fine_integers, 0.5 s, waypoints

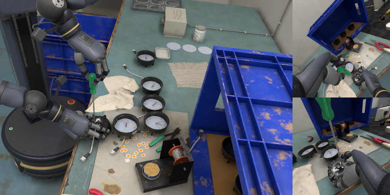R 592 -31 31, -7 71 -70, 100 9 0, 79, tips 16 2 125, 24 96 127, 6 97 125, -10 43 56, -22 41 51. L 594 -40 245, 0 1 -100, -83 -56 0, 9, tips 12 -36 123, 26 -60 124, 6 -62 125, -10 -43 56, -22 -41 51. Camera 1139 -360 743, -52 53 -67, 65 75 9
59186,-3135,3108,-16696,-18182,-6907,7896,1606,206,12495,2426,9553,12700,608,9651,12533,-993,4296,5588,-2172,4145,5129,59418,-3992,24507,-27735,14669,61,937,1226,-3640,12279,2560,-5997,12449,592,-6158,12477,-1038,-4316,5605,-2196,-4140,5123

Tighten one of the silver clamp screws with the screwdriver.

59281,-3097,2861,-16679,-18259,-6946,6420,1117,3156,12288,2342,8961,12802,686,7738,12421,-1005,4325,5565,-2110,4059,5206,59475,-3893,24066,-27890,14399,106,0,645,-6100,11104,2221,-4772,11964,521,-4646,11756,-1052,-4346,5587,-2123,-4060,5185
